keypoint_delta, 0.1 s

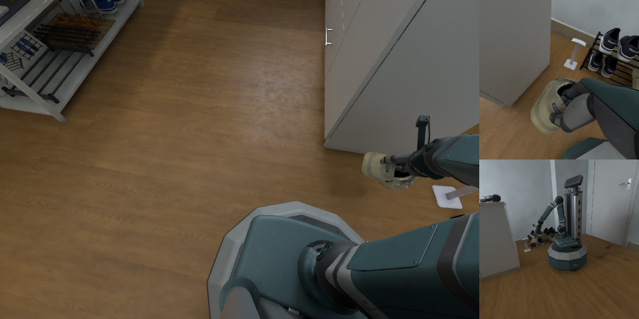R 435 564 278, -32 84 43, 92 39 -7, 2, tips 17 39 122, 21 58 125, 5 55 124. Base. Head 20 63. Camera 948, 0 89 45, 100 0 0

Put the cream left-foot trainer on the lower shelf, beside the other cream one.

R545503453527513496519506495t499508497i499486494m500492496 B500500500
